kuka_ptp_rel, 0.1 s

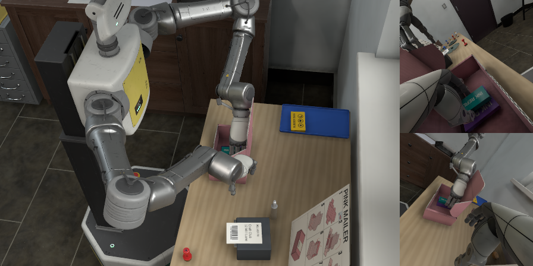R joints 89 84 -103 135 91 -28 -7, 498 -214 914, 0 0 -100, 32 95 0, 80, tips 11 3 134, 25 99 136, 7 99 135, -11 99 132. L joints 79 48 -111 125 41 -23 32, 457 12 777, 0 0 -100, -6 100 0, 30, tips 14 -26 135, 25 -72 135, 7 -73 135, -11 -72 132. Torso joints 667. Base. Camera 631 -1152 2259, -17 63 -76, 98 18 -6

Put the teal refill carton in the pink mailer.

R: GRIP(80.0)
L: GRIP(31.3)
